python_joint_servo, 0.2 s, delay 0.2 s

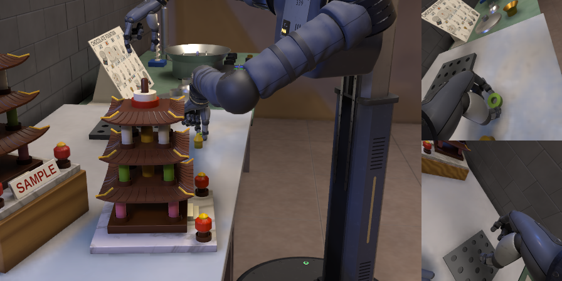R joints 104 76 -94 133 -112 73 -123, 453 -271 269, 0 0 -100, 100 6 0, 35, tips 16 12 125, 15 81 126, 6 43 74, -10 40 66, -21 39 59. L joints 60 -1 -100 95 55 -47 18, 296 -211 15, -10 -1 -99, -7 100 0, 16, tips 15 -25 124, 15 -68 126, 7 -45 64, -10 -43 57, -22 -41 52. Torso joints 674. Base. Camera 793 1238 540, -32 -89 -34, -94 34 0
right.servo_j([1.817, 1.335, -1.648, 2.324, -1.947, 1.267, -2.148])
right.gripper.move(0.035)
right.move_thumb(0.016, 0.012, 0.125)
right.move_index(0.015, 0.081, 0.126)
right.move_middle(0.006, 0.043, 0.074)
right.move_ring(-0.010, 0.040, 0.066)
right.move_little(-0.021, 0.039, 0.059)
left.servo_j([1.054, -0.010, -1.740, 1.650, 0.956, -0.819, 0.307])
left.gripper.move(0.016)
left.move_thumb(0.015, -0.025, 0.124)
left.move_index(0.015, -0.068, 0.126)
left.move_middle(0.007, -0.045, 0.064)
left.move_ring(-0.010, -0.043, 0.057)
left.move_little(-0.022, -0.041, 0.052)
torso.move(0.674)
base.move(0.000, 0.000, 0.000)

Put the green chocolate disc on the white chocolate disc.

right.servo_j([1.789, 1.505, -1.642, 2.328, -1.924, 1.211, -2.305])
left.servo_j([1.054, -0.010, -1.740, 1.649, 0.957, -0.819, 0.306])
left.gripper.move(0.001)
left.move_thumb(0.016, -0.033, 0.122)
left.move_index(0.016, -0.061, 0.124)
left.move_little(-0.021, -0.041, 0.052)
